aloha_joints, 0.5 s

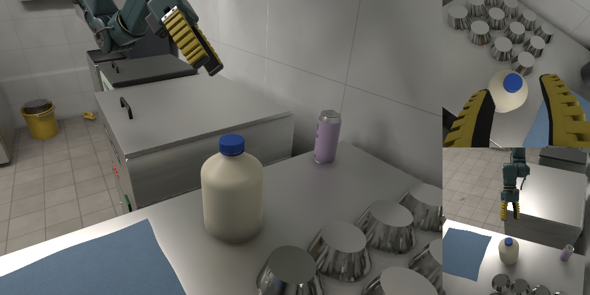R joints -21 -34 65 98 -1 -84 145, 428 100 307, 67 25 -70, 67 -62 41, 59. Torso joints 454. Base. Camera 903 -94 439, -79 36 -49, 43 90 -3
[-0.374, -0.593, 1.127, 1.716, -0.011, -1.459, 2.538, 0.64, 0.454, 0.000, 0.000, 0.000]

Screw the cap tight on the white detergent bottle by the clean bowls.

done
